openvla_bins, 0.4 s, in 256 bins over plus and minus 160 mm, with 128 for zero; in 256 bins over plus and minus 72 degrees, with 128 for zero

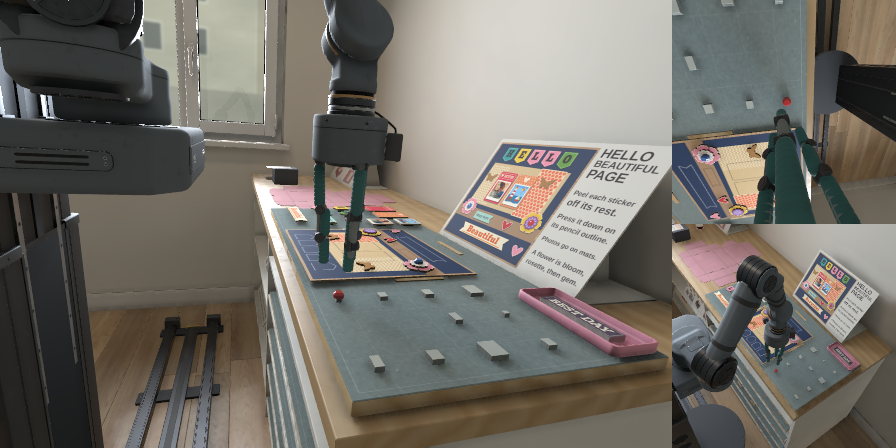R 8 47 532, -6 96 26, -60 17 -78, 36. Base. Camera 251, 7 -97 -25

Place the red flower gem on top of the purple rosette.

126 146 111 123 185 143 71 128 128 128
